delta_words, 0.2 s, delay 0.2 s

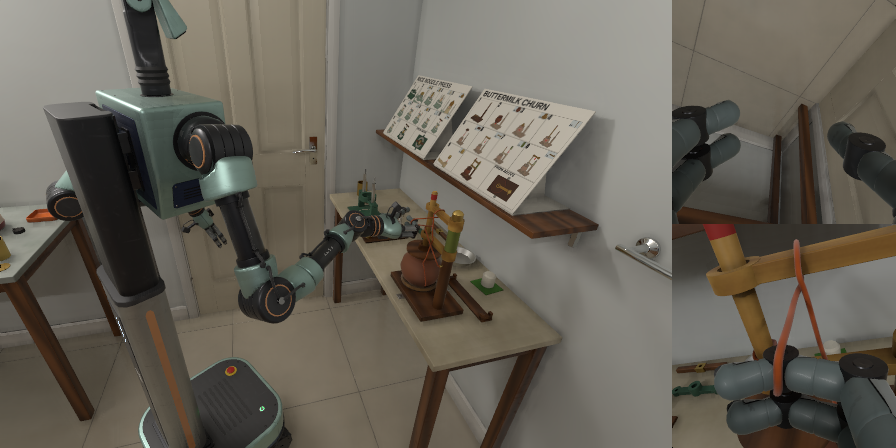R 267 488 896, 91 17 39, 36 19 -92, 42, tips 0 -80 143, 12 -21 107, -12 -20 110. L -447 697 1125, 29 93 23, -64 1 77, 54, tips 0 36 146, 12 -35 146, -12 -35 147. Base. Camera 758, 1 48 88, 100 -3 0

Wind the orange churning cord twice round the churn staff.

R close 42t500552512i500500500m500500500 L right 0t500500500i500500500m500500500 B500500500
